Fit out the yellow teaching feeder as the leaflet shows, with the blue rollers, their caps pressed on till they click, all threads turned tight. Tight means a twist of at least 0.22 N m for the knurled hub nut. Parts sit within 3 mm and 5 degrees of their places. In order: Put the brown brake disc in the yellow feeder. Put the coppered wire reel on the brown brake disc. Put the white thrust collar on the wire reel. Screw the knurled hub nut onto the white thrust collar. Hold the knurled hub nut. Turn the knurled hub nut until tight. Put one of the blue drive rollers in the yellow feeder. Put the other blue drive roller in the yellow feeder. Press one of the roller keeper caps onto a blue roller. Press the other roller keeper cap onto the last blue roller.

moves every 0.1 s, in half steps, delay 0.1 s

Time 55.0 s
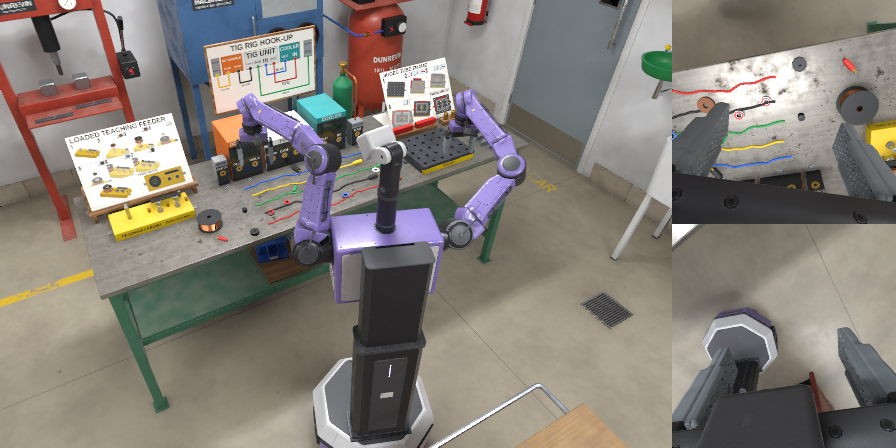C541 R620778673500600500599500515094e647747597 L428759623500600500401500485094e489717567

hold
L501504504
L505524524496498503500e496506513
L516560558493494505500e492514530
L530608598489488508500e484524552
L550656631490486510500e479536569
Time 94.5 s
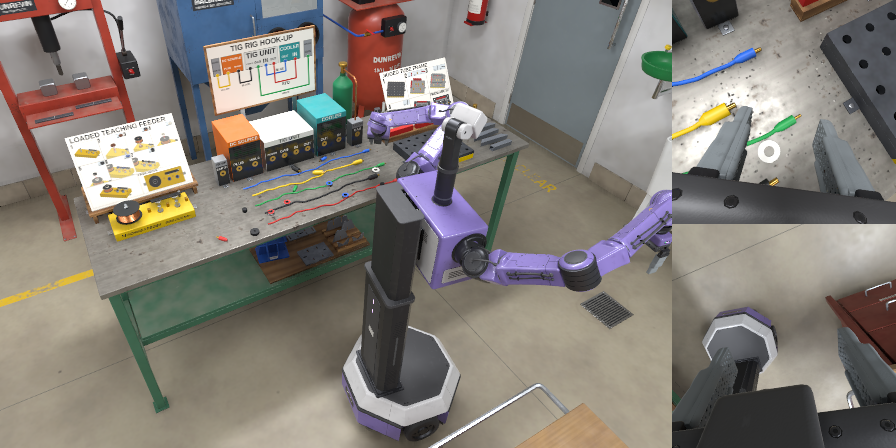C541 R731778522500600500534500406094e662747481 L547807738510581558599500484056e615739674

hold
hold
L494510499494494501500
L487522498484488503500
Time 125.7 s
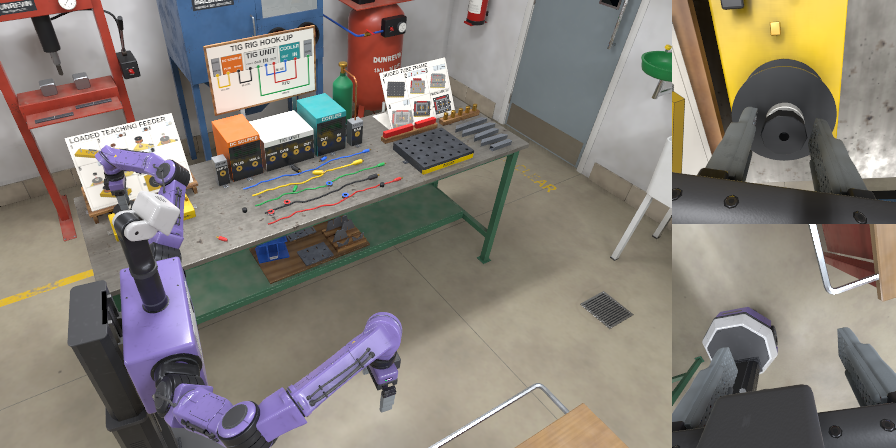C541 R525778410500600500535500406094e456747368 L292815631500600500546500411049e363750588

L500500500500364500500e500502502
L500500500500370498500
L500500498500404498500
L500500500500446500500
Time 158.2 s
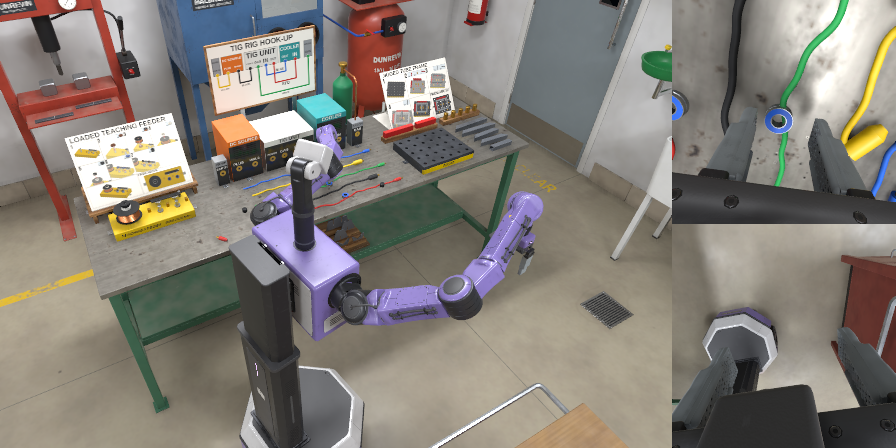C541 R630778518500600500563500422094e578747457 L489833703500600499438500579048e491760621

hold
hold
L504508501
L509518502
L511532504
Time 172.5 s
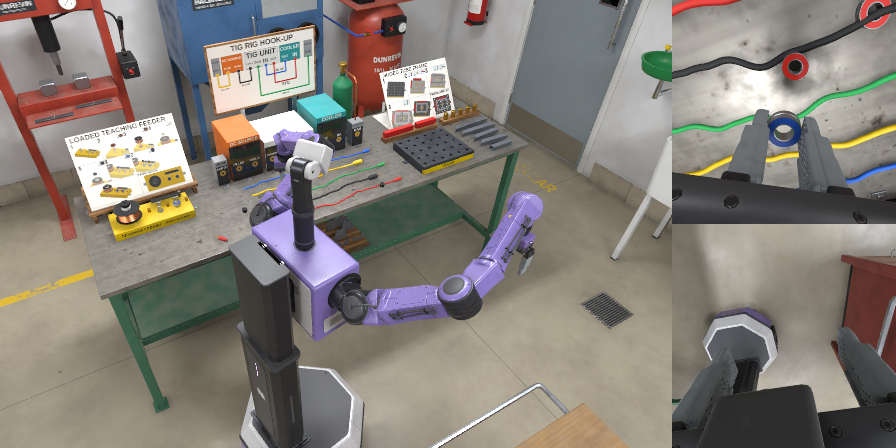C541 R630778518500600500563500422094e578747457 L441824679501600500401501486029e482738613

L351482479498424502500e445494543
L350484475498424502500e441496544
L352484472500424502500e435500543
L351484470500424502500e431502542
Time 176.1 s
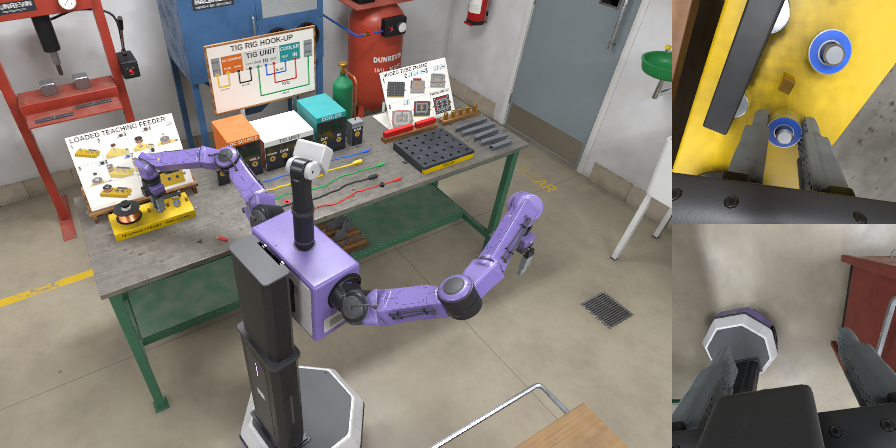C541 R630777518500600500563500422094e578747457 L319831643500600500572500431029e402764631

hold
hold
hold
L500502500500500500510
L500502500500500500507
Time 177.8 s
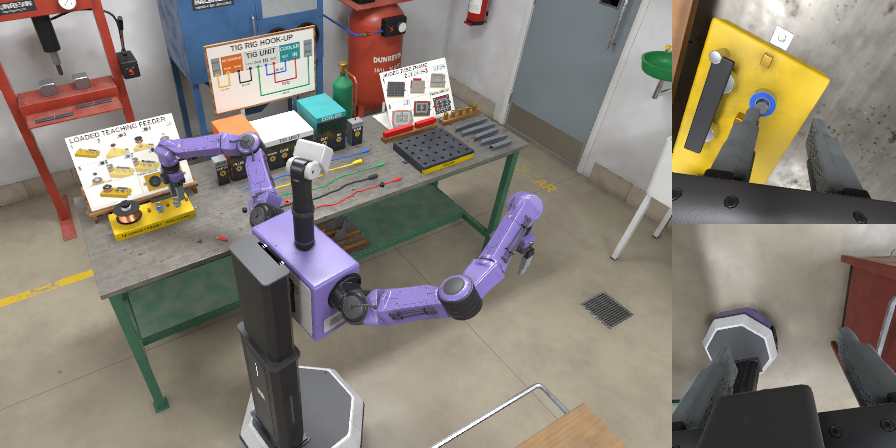C541 R630778518500600500563500422094e578747457 L346818650499600501572501431044e428749637

L652528535e631488503
L643538533e622498498
L630544529e606502491
L600542521e578504491
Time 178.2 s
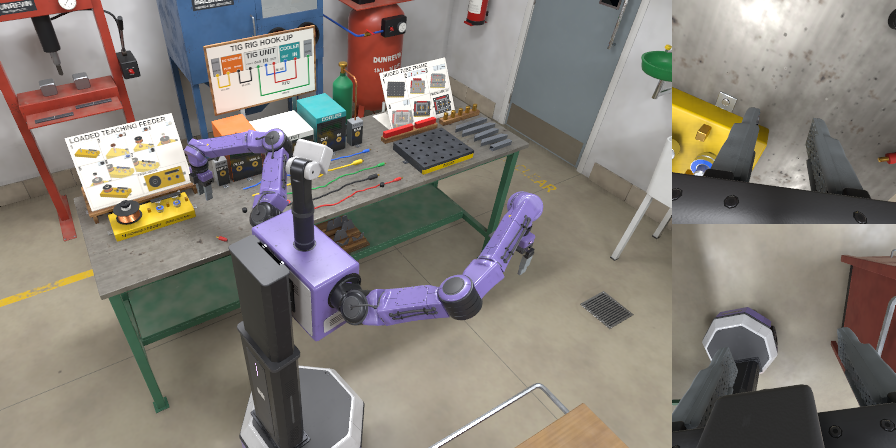C541 R630778518500600500563500422094e578747457 L371824656499600500572501431044e450748637

L566536515e549504492
L534522508e522504498
hold
hold
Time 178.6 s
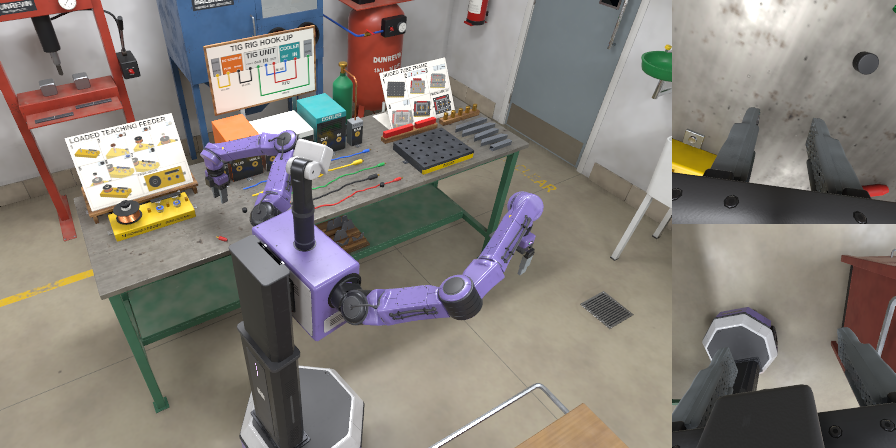C541 R630777518500600500563500422094e578747457 L379828658500600500572500431044e457749636

hold
B501500499
B507500495
B518500486
B532499475
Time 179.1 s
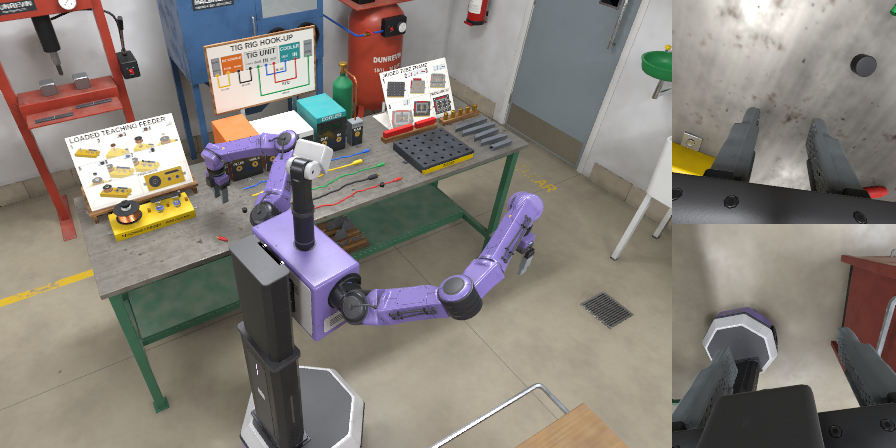C541 R631777517501600500562500422094e580747457 L381828659500600500572500430044e461749638

R509506502 L509500504 B545499466
B555498459
L507498503 B562497453
R502500498 L502498502500502500500 B567497448
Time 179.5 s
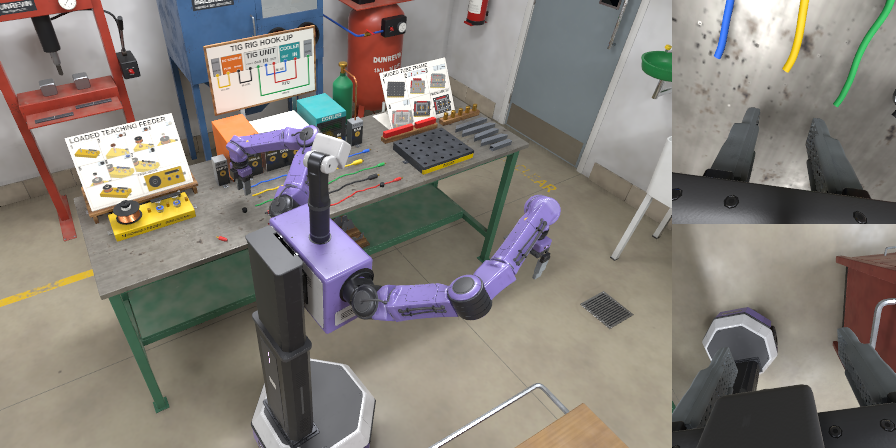C541 R646778512500600500554500416094e589747456 L412829678500600500564500424044e492749650

B568497450
B566497452
B560497453
B552498460
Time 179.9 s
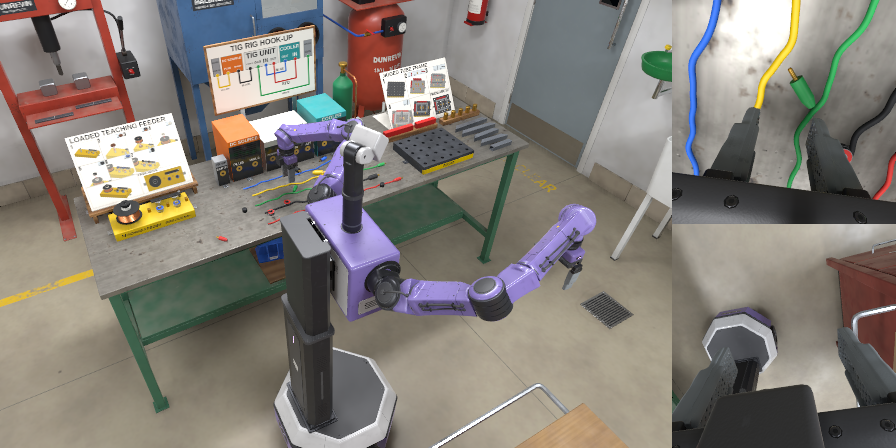C541 R666778502500600500542500409094e601747455 L458828700500600500552500415044e532749660

B542499469
R494496499 B529499479
B515500488
R495496503 L491500498
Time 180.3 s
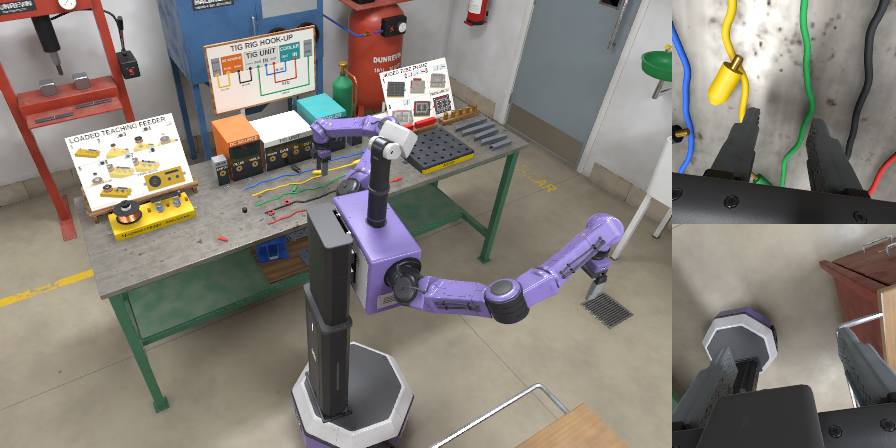C541 R677778495500600500534500406094e607747454 L486828709500600500545500411044e552749663

hold
hold
hold
L504500501
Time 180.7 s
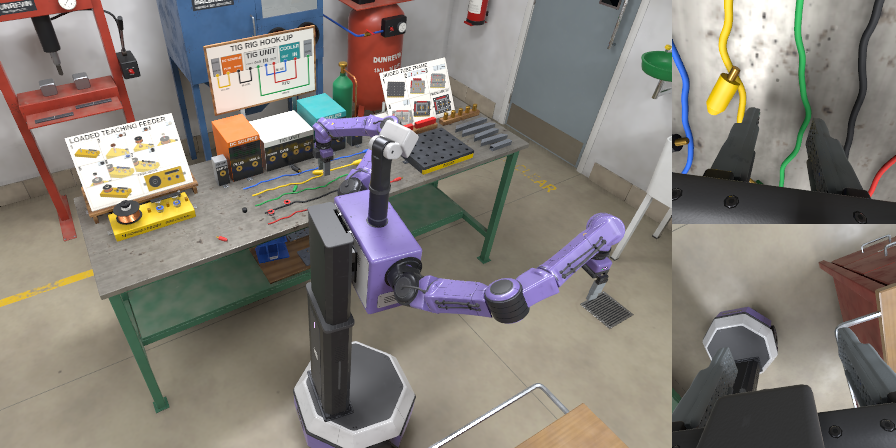C541 R676777495500600500534500406094e608747454 L485828709500600500545500411044e551749663

hold
hold
hold
hold
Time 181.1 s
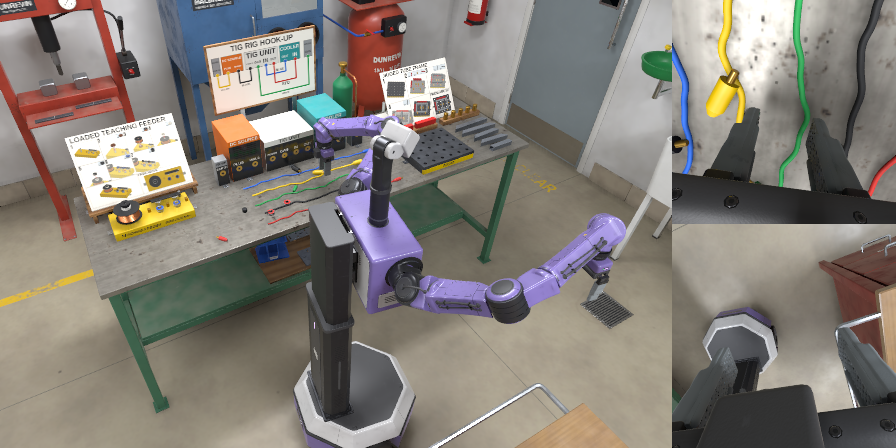C541 R677777495500600500534500406094e607747454 L486828709500600500545500411044e551749663

hold
L516500499
L536502495
L570506492
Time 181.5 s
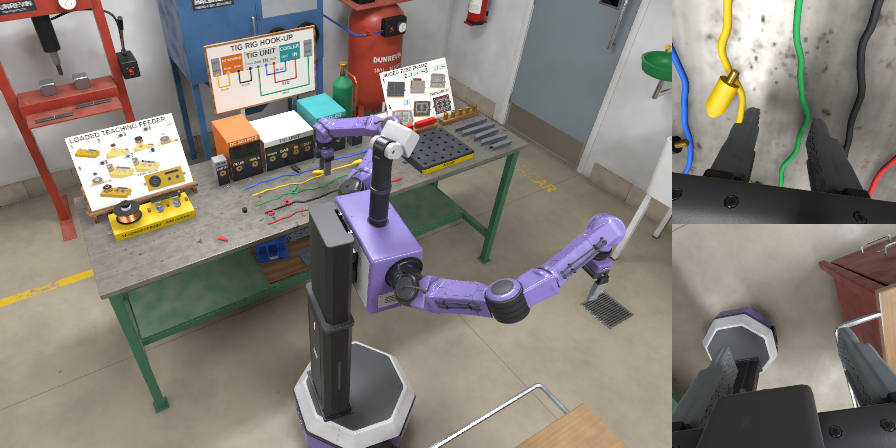C541 R677777495500600500534500406094e607747454 L487828709500600500545500411044e553748662

L600508488e563498447
L620508488e571500435
L630508486e571502429
L632508486e562500424
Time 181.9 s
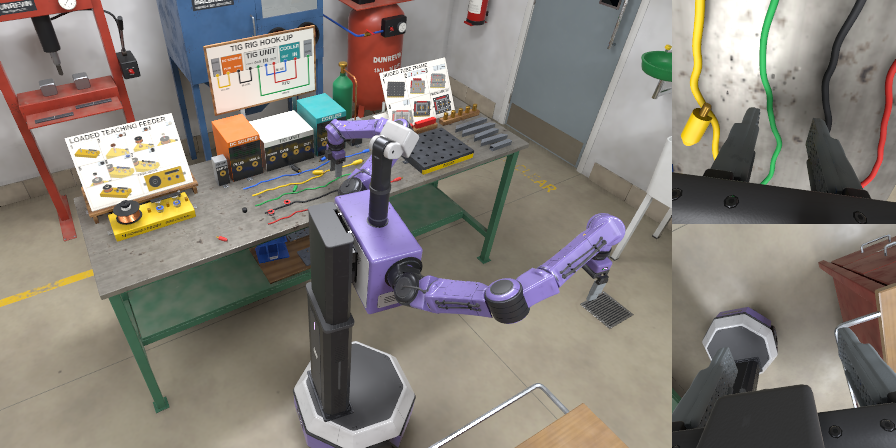C541 R677778495500600500534500406094e607747454 L504830707500600500545500411044e564748652

L632510486e558502423
L632510486e548504425
L632510486e543504428
L630510486e535504432
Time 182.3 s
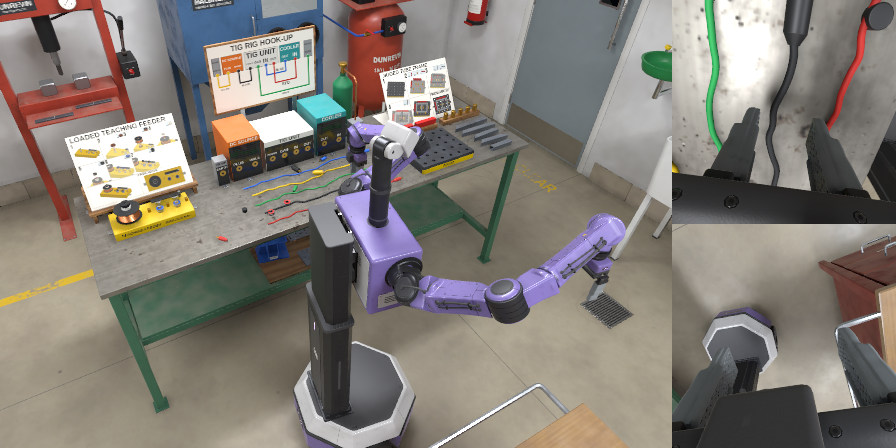C541 R677777495500600500534500406094e607747454 L527831705500600500545500411044e574749639

L622508488e531506439
L598506491
L570504492
L536504497
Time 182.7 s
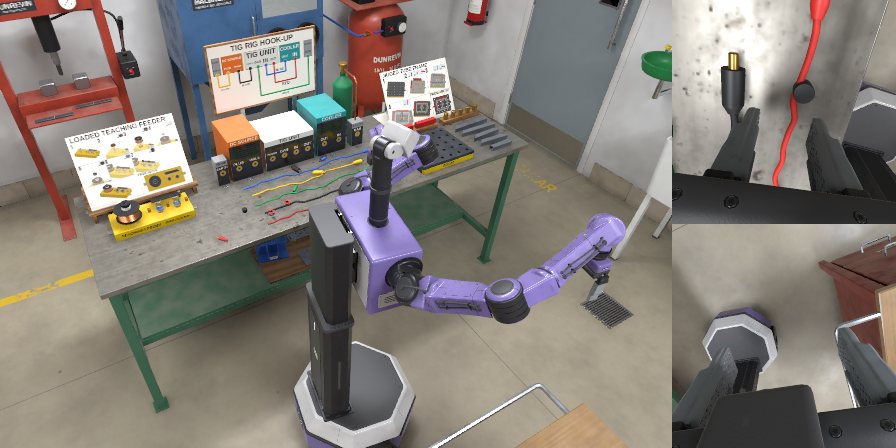C541 R677778495500600500534500406094e607747454 L547833703499600500545500411044e578750630

L516502499
hold
hold
hold
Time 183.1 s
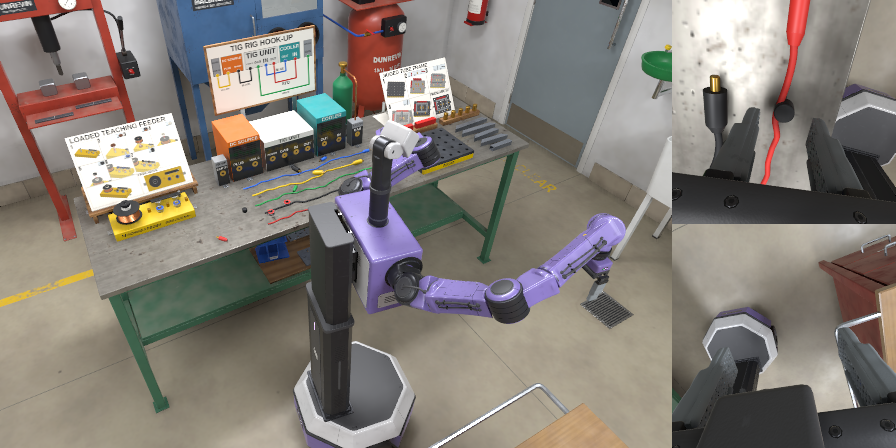C541 R677778495500600500534500406094e607747454 L550833703500600500545500411044e578750629

L500508500
L500520502
L500532502
L502540502
L502538500e507520507
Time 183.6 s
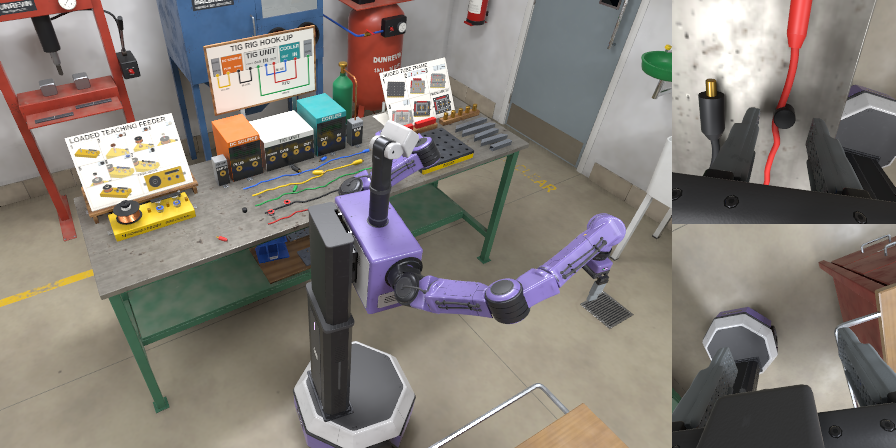C541 R677777495500600500534500406094e607747454 L550838703500600500545500411044e579752630

L500532500e507520507
L500518500
hold
hold
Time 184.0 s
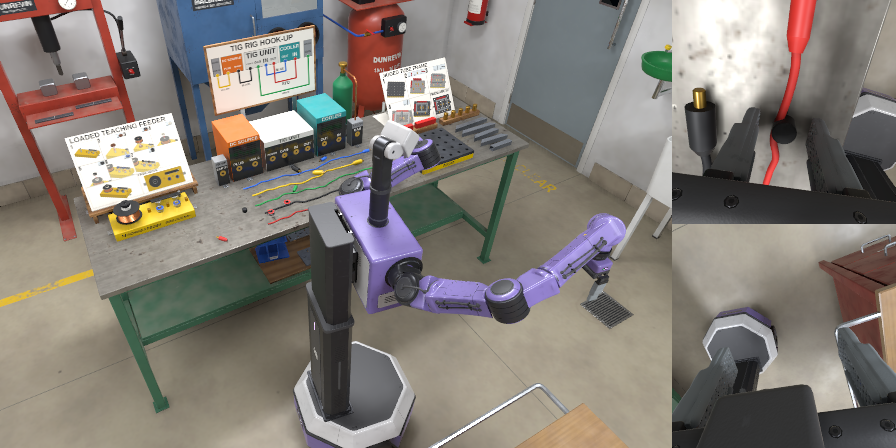C541 R677777495500600500534500406094e607747454 L551842703500600500545500411044e580754631

L500500500500500500460
L500500500500500500460
L500500500500500500471
hold
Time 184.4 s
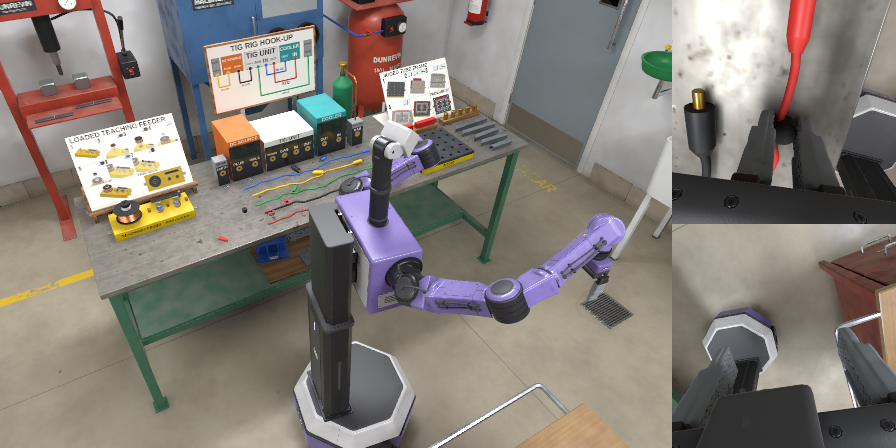C541 R677778495500600500534500406094e607747454 L550842703500600500545500411020e580754631

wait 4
L500486500
L494470501
L473448507
L444438515e481474516
L416438527e472476536
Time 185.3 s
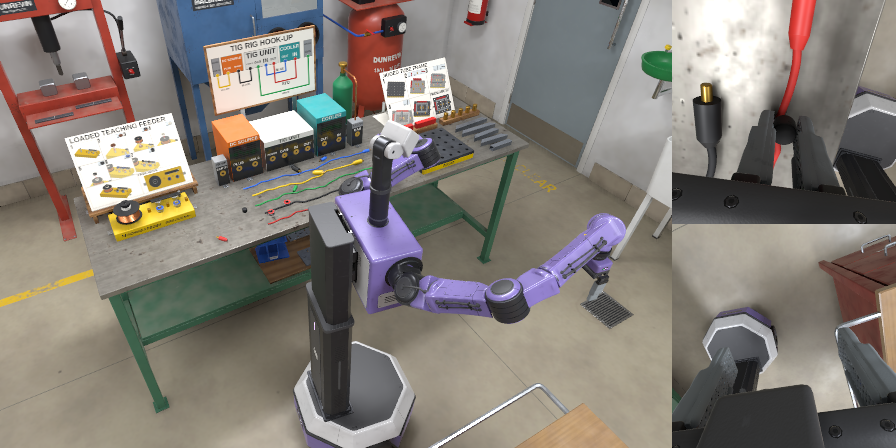C541 R677778495500600500534500406094e607747454 L548836704500600500545500411020e578750632

L397448535e466480554
L392458540e460482563
L394464539e458486563
L415472533
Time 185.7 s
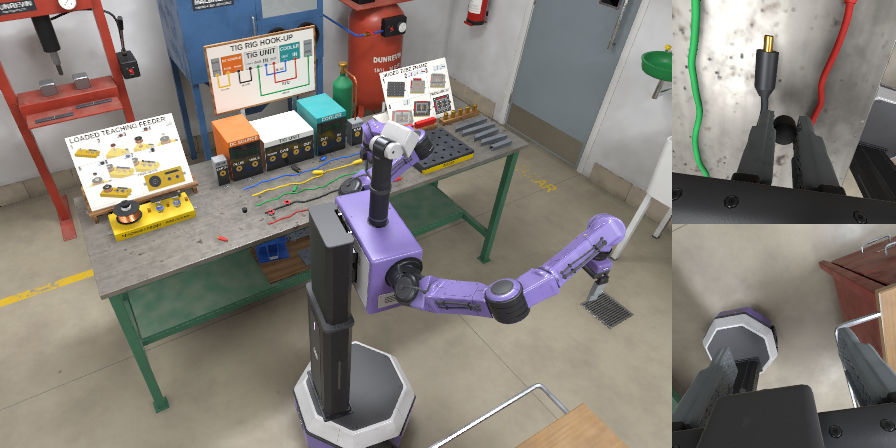C541 R677777495500600500534500406094e607747454 L531827709501600500545499411020e571747642

L439482522
L470490512
L489496504
hold
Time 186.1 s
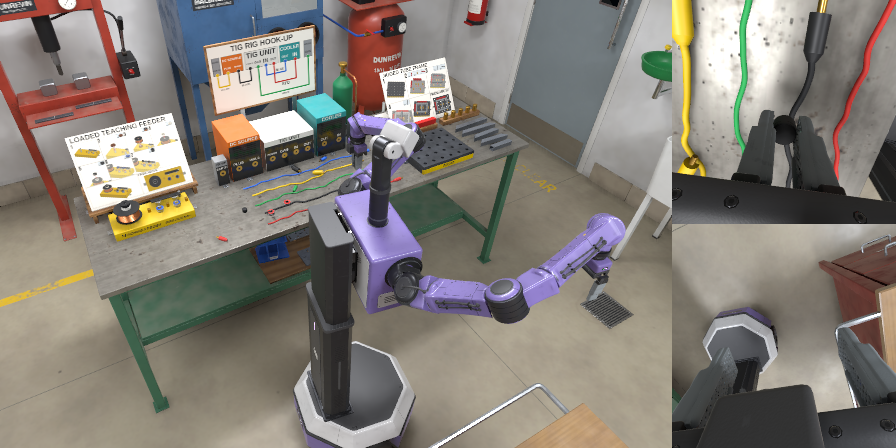C541 R677777495500600500534500406094e607747454 L521824713500600500545500411020e567746647

hold
hold
hold
B495500502
B487500506
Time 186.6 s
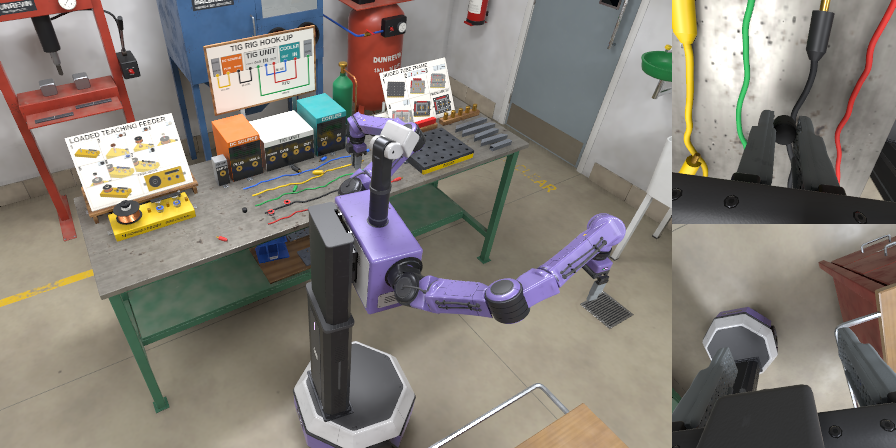C541 R677777495500600500534500406094e607747454 L521824713500600500545500411020e566746647

B477500510
B468500515
B458499520
L494500499 B450499524
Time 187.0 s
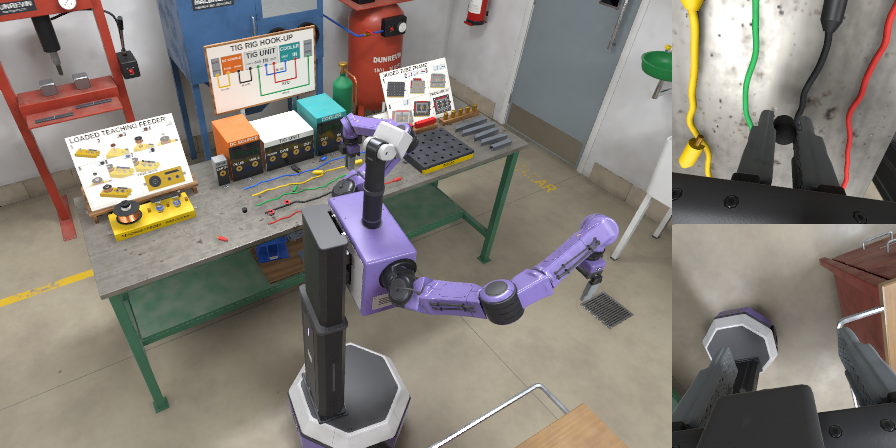C541 R669778496500600500536500407094e599747453 L508824710500600500547500412020e552746644

R496498501 B443498526
B437498527
B431498529
R498498498 L498498498 B428498529
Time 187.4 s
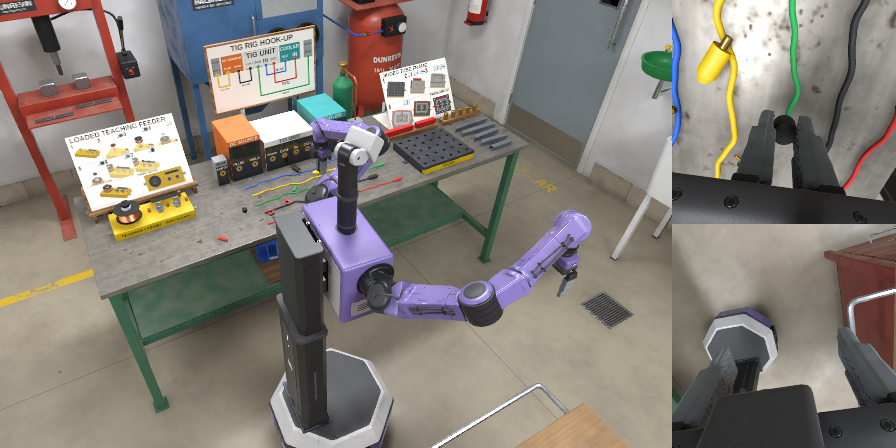C541 R650778499500600500543500410094e583747450 L473824700500600500554500416020e521746637

B426498531
B425498532
B425498531
B427498531
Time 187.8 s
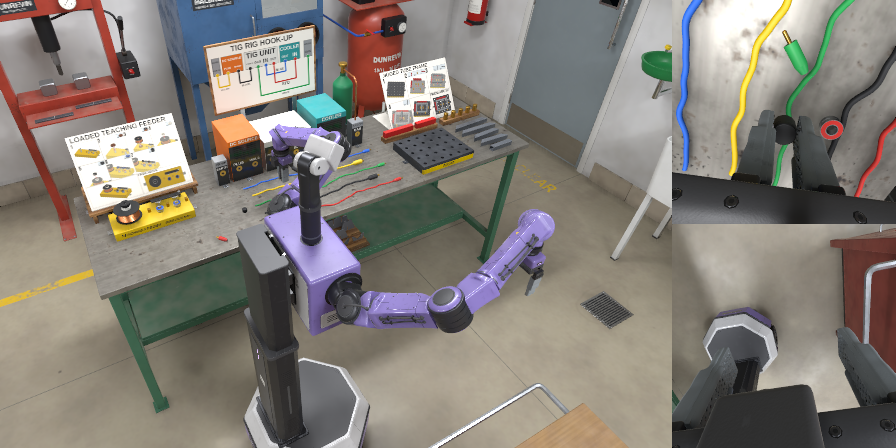C541 R626777498500600500551500414094e563747444 L432824683500600500561500421020e485746625

B431498530
B435498527
B441498524
B448499521
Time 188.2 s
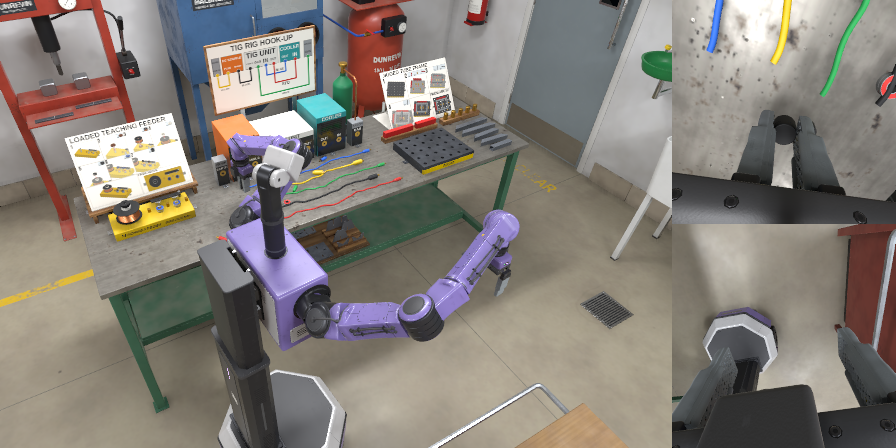C541 R604777497500600500558500418094e547747438 L395824665500600500567500426020e454746612

B456499517
R504502499 L505500503 B464499514
B474499511
L505500503 B484500506
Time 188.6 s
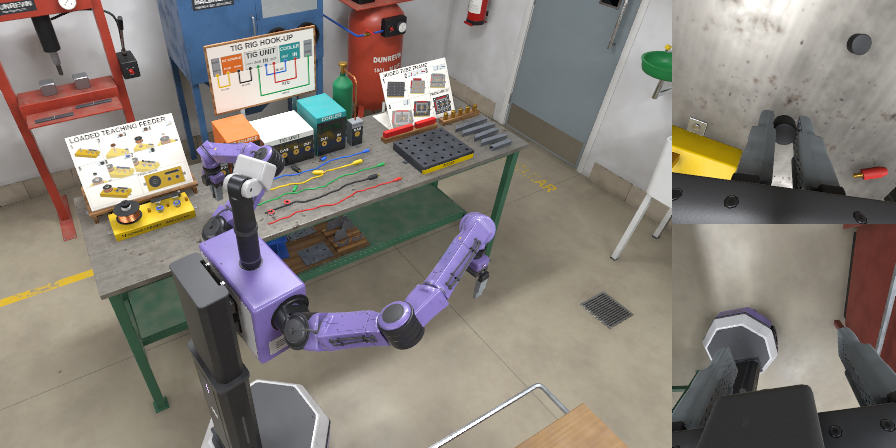C541 R590777494500600500562500421094e537747434 L373824652500600500571500429020e437746603

hold
hold
hold
hold
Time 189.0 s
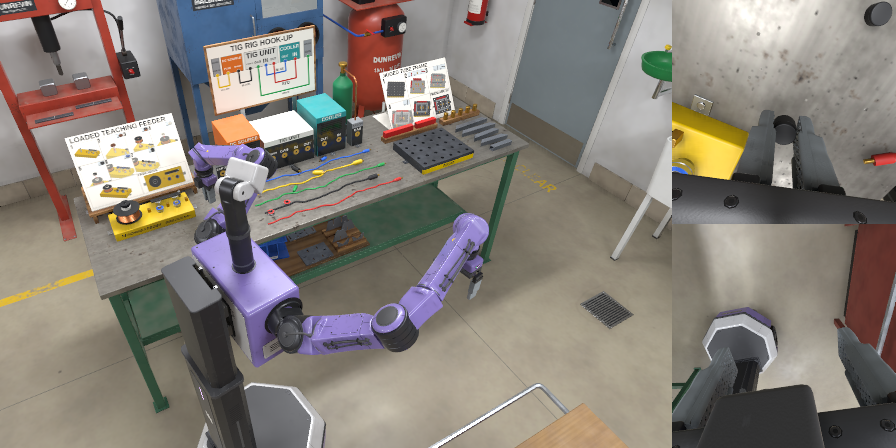C541 R589777494500600500562500422094e536747433 L371824650500600500571500430020e436746602

L498500498
hold
hold
hold
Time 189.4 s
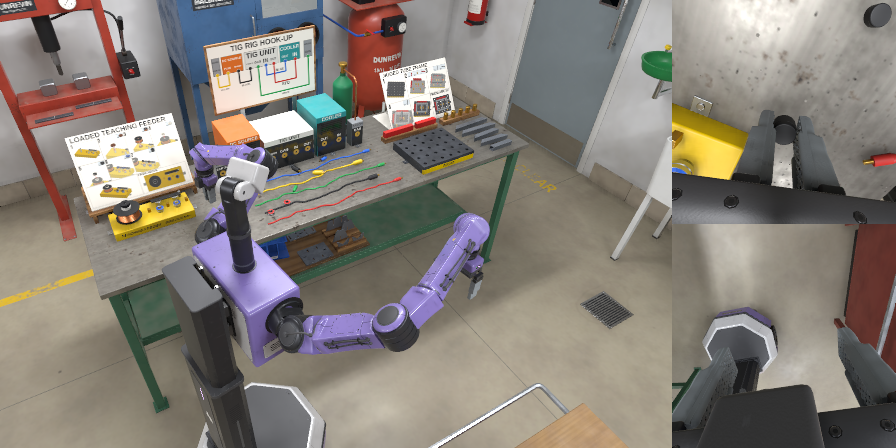C541 R588777494500600500562500422094e536747433 L371824650500600500571500430020e436746602

L488496502
L472492503
L442484505
L418478508
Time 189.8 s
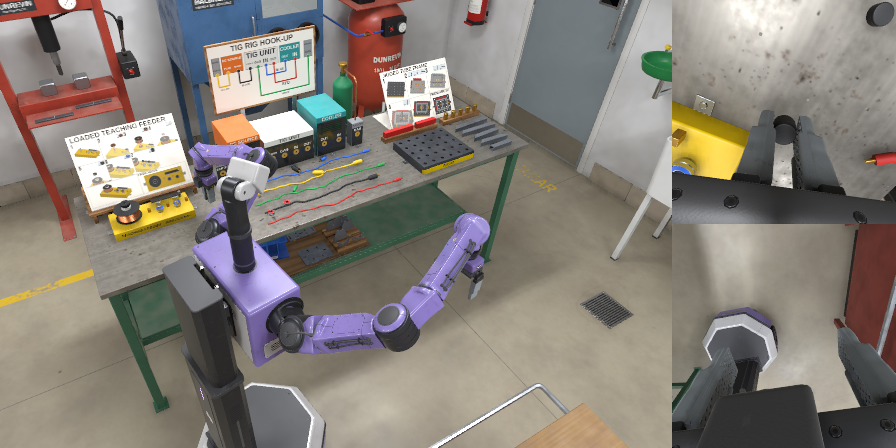C541 R589777494500600500562500422094e536747433 L368823651500600500571500430020e433746604

L398472510e427498535
L390468512e419500534
L390468512e418502530
L398470510e419502524
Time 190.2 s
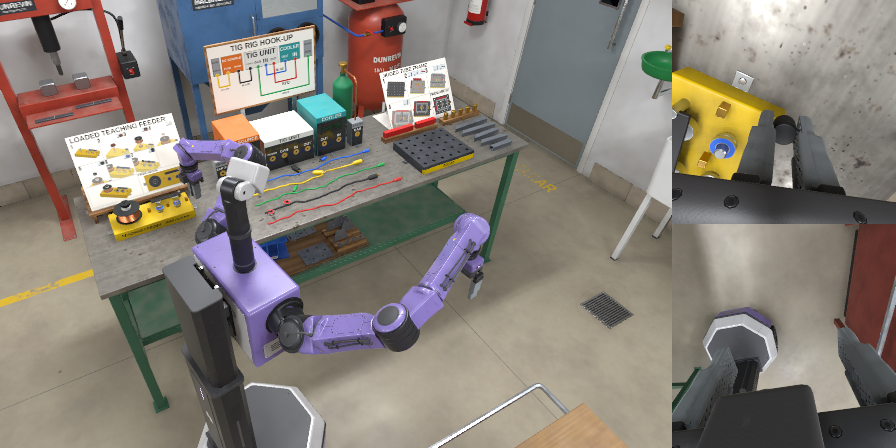C541 R588777494500600500562500422094e536747433 L351818653501600500571499430020e418745610

L420478508
L444486505
L470492504
hold
